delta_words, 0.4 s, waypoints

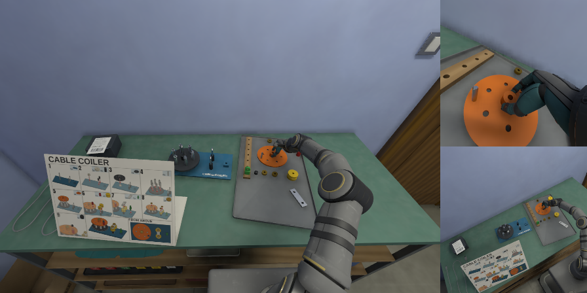R 268 649 659, -33 94 6, 20 1 98, 13, tips 13 21 105, 13 55 105, 6 38 53. Base. Camera 675, 0 68 74, 100 0 0

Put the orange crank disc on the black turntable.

R right 1 up 1 away 1 ccw 18 close 13t501513497i502488496m500500501 B500500500
